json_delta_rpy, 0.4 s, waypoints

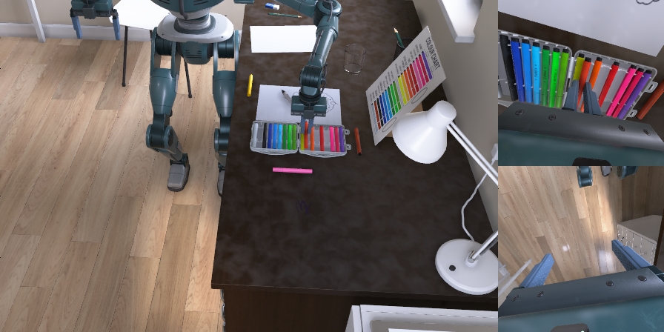R 400 -221 1064, -1 -1 -100, 0 100 -1, 110. L 486 446 789, 0 0 -100, 1 100 0, 11. Base. Camera 1853 335 1937, -72 -4 -70, -6 100 1

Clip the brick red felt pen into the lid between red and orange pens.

{"right": {"position": {"x": 0.1, "y": 0.1, "z": 0.0}}, "left": {"position": {"x": -0.1, "y": 33.7, "z": -1.4}, "rotation": {"roll": 0.1, "pitch": 0.0, "yaw": 0.1}, "grip": 0.07}}
